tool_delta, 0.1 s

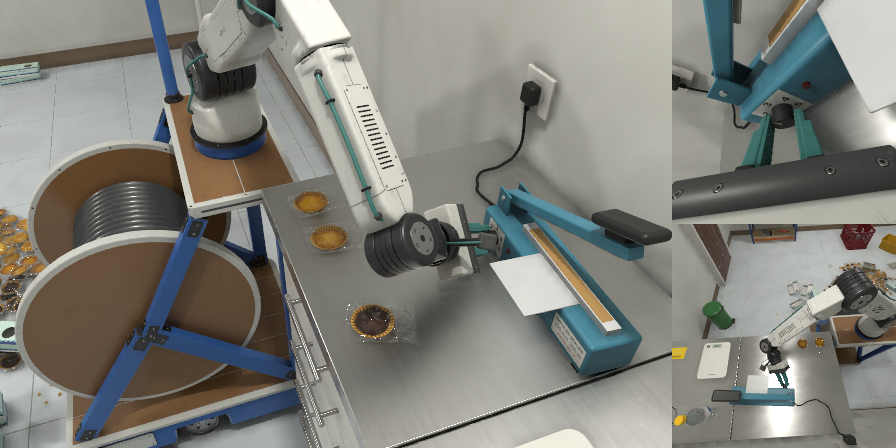R 237 646 723, 70 45 55, 19 63 -75, 25. Camera 686, -1 64 77, 100 2 0

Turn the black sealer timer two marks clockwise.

R501501500508500511475
